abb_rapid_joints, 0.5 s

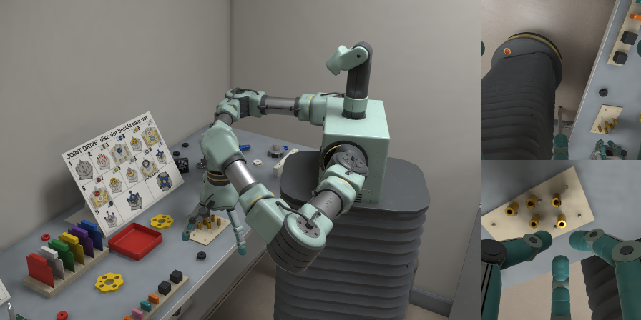R joints 86 15 -92 108 -129 108 46, 419 -4 90, 0 -1 -100, -97 -22 0, 20, tips 0 -18 146, 16 9 146, -16 9 147. L joints 110 78 -82 124 -126 142 15, 330 391 268, 1 0 -100, 94 34 0, 142, tips 0 82 147, 71 -41 147, -71 -41 147. Torso joints 337. Base. Camera 118 1382 1004, 15 -87 -47, -99 -17 1
T_ROB_R: MoveAbsJ [86.4,15.3,-91.9,108.0,-128.7,107.6,45.6], vmax, fine, tool0;
T_ROB_R: g_MoveTo 20.3;
T_ROB_R: Set_thumb [0.0,-18.2,146.4];
T_ROB_R: Set_index [15.5,9.3,146.5];
T_ROB_R: Set_middle [-15.8,9.0,146.5];
T_ROB_L: MoveAbsJ [110.3,78.0,-82.2,124.3,-125.6,141.6,14.7], vmax, fine, tool0;
T_ROB_L: g_MoveTo 142.1;
T_ROB_L: Set_thumb [0.0,82.0,146.6];
T_ROB_L: Set_index [71.1,-41.0,146.5];
T_ROB_L: Set_middle [-71.1,-41.0,146.5];
Set_torso [337.5];
Set_base [0.0,0.0,0.0];

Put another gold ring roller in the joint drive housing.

T_ROB_R: MoveAbsJ [80.6,15.1,-95.1,106.5,-133.5,102.9,47.2], vmax, fine, tool0;
T_ROB_R: g_MoveTo 20.5;
T_ROB_R: Set_thumb [0.0,-17.7,146.4];
T_ROB_R: Set_index [15.6,9.4,146.4];
T_ROB_R: Set_middle [-16.0,9.3,146.5];
T_ROB_L: MoveAbsJ [110.3,78.1,-82.3,124.2,-125.6,141.5,14.6], vmax, fine, tool0;
